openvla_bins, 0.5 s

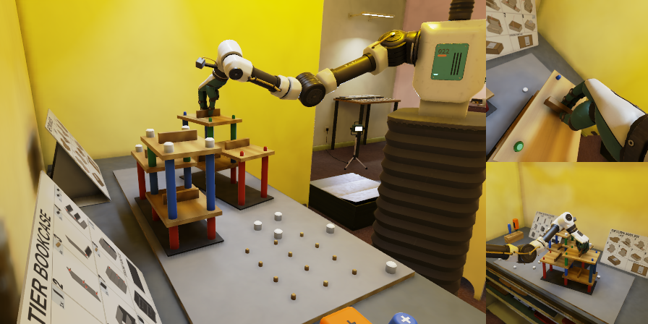R -125 -181 1164, -2 95 32, -65 -26 72, 6, tips 14 34 124, 23 56 125, 6 55 125, -10 43 56, -22 42 51. Base. Camera 450, 1 -96 -30

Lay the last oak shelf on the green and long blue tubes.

128 128 128 128 128 128 86 129 109 132 129 144 130 128 145 131 128 127 131 128 127 130 128 128 128
